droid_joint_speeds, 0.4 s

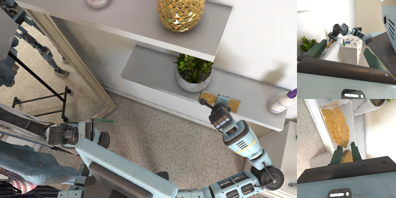R joints 110 79 -64 119 -112 91 -31, 483 -448 79, 63 -22 -75, 68 -32 66, 26. L joints 86 -12 7 125 89 -105 172, 302 40 281, -9 -99 -7, -93 11 -35, 110. Torso joints 470. Camera 121 -186 1075, 38 8 -92, -6 -99 -11

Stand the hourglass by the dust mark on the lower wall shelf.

[-0.17, 0.20, 0.02, -0.55, 0.01, -0.45, -0.61, 0.81, 0.00, 0.00, 0.00, 0.00, 0.00, 0.00, 0.00, 0.00, 0.000]
